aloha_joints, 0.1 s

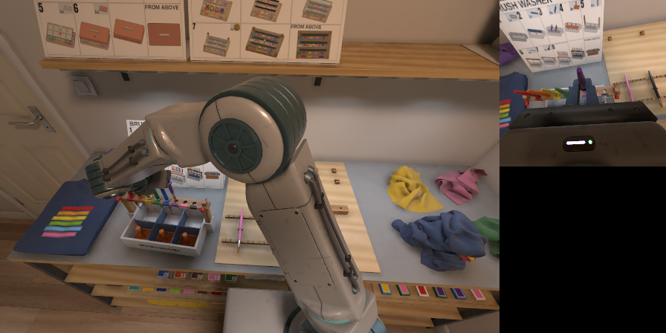R joints -44 28 27 103 -67 59 113, 427 433 307, 67 -6 -74, -10 -100 0, 11. Torso joints 609. Base. Camera 4 154 802, 69 3 -72, 5 -100 0
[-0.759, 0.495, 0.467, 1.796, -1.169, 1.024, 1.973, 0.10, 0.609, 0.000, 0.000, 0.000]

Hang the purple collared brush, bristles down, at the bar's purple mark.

[-0.763, 0.504, 0.460, 1.806, -1.183, 1.014, 1.993, 0.00, 0.609, 0.000, 0.000, 0.000]
